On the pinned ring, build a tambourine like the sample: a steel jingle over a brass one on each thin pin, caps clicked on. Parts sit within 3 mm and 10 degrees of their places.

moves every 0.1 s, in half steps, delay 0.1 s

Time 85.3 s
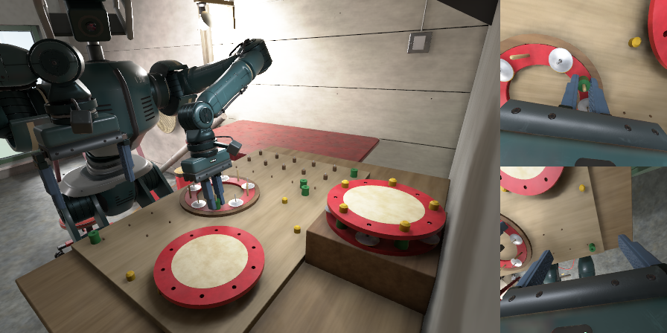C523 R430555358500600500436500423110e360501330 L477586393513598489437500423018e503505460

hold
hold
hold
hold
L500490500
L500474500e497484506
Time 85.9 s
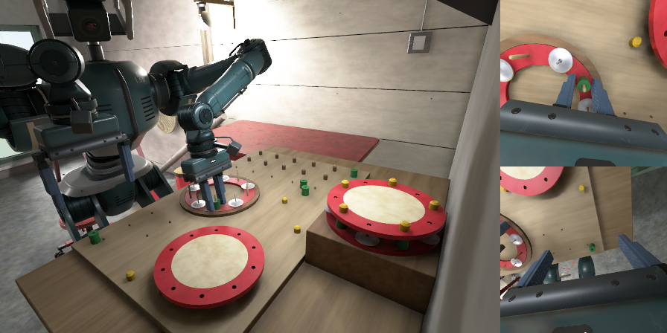C523 R430555358500600500436500423110e360501330 L476586393514598489436500423028e503504460

L502460500e496474511
L504452501
L519458505502502502506
L546474514503502505500
L574488521505504505500
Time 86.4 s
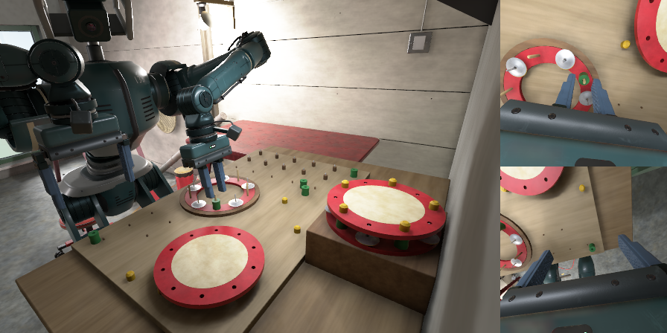C523 R430555358500600500436500423110e360501330 L479576393513599489436500423034e503500465

L591494526505504505500
L598496529505504505500
L600498530505504505500
L601500528505504505500e512514535
L600504530505504505500e509514528
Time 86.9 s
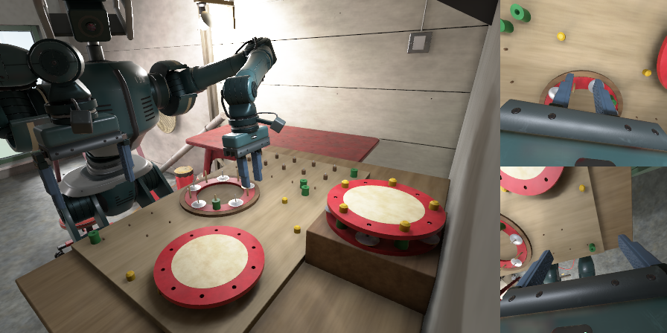C523 R430555358500600500436500423110e360501330 L504574401507600494433500426034e508505478

L600506530505504505500e508518522
L600508530505504505500e507518509
L591506526505504505500e506520503
L570504520505504505500e503516494
L542502513
